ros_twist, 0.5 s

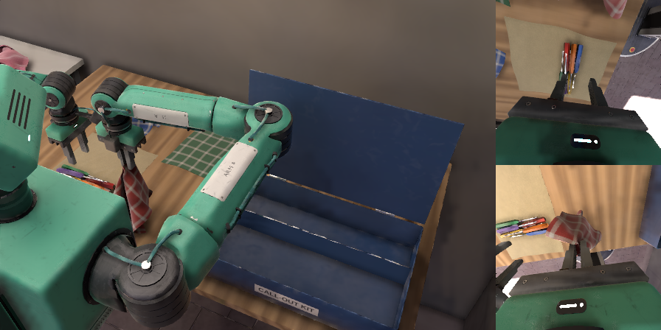R 425 88 193, 1 -1 -100, 0 -100 1, 9. L 419 252 165, 0 -1 -100, -100 0 0, 42. Base. Camera -251 -568 1041, 65 30 -69, 43 -90 1

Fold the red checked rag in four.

right_twist: {linear: {x: 0.000, y: 0.074, z: -0.080}, angular: {x: 0.03, y: 0.00, z: 0.00}}
right_gripper: {position: 0.004}
left_twist: {linear: {x: 0.002, y: 0.027, z: 0.004}, angular: {x: 0.00, y: 0.00, z: 0.00}}
left_gripper: {position: 0.042}
cmd_vel: {linear: {x: 0.000, y: 0.000}, angular: {z: 0.000}}
